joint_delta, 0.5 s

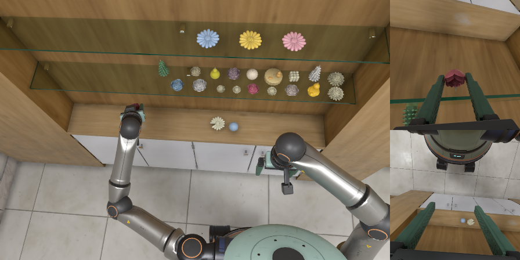R joints 161 3 -111 66 -19 108 -119, 285 2 524, 0 0 -100, 0 100 0, 80. L joints 73 66 -36 88 -122 88 -156, 558 501 349, 67 20 -72, -28 96 1, 42. Torso joints 161. Camera 15 156 1480, 38 9 -92, 8 -99 -6

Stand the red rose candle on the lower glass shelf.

L733323439227391563398494
